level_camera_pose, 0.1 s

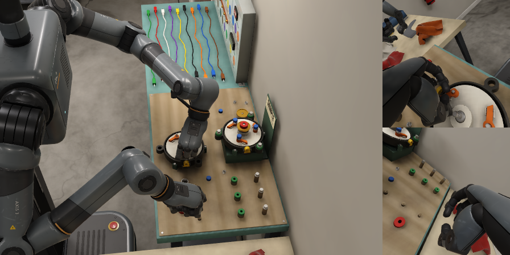R -4 1032 645, 0 100 0, 99 0 11, 4, tips 18 32 108, 25 61 109, 6 44 75, -13 40 66. L -14 1099 893, -11 99 9, 21 -6 98, 0, tips 16 -37 107, 25 -55 109, 6 -45 63, -14 -43 56. Base. Camera 1148, 1 74 67, 100 -1 0
R499758411500600500599500511004t500500500i500500500m500500500r500500500 L496775473489599509521494598000t500500500i500500500m500500500r500500500 B500500500

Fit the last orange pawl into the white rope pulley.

Rt500499500i500499500 L496777473490599511521491597000t505486492i499514490
